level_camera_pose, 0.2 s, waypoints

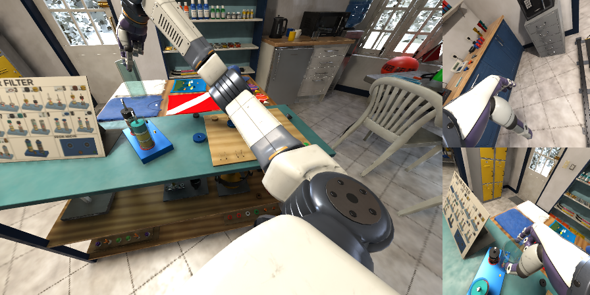R -311 141 542, -27 94 -20, -58 1 82, 34, tips 15 13 124, 15 80 125, 6 45 63, -10 43 56, -22 42 50. L -569 241 -544, 0 100 0, 64 0 77, 96, tips 15 12 123, 21 -106 124, 4 -106 125, -13 -107 122, -28 -104 102. Base. Head -43 44. Camera 446, 0 69 72, 100 0 0
R422535385473594480442501582034t500500500i500500500m500500500r500500500l500500500 L358560114500600500564500577096t500500500i500500500m500500500r500500500l500500500 B500500500 E500500

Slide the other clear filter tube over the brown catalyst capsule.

R410534384472594480442500582019t501515498i501486498r500499500l501500500
